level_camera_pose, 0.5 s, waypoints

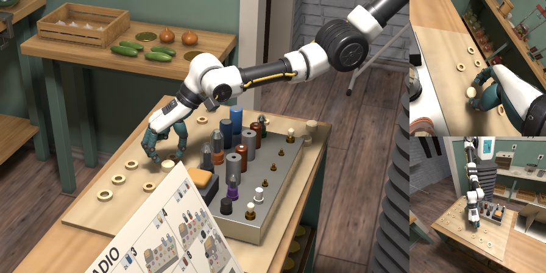R -90 826 1227, 1 100 0, -96 1 -27, 41, tips 15 19 125, 24 75 126, 6 75 126, -10 40 66, -21 40 59. Base. Camera 882, 0 53 85, 100 0 0
R478707557501600500404501473041t500500500i500500500m500500500r500500500l500500500 B500500500

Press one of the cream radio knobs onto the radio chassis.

R477712557500600500403500474029t500507500i500494500m500494500r500500499l499500499
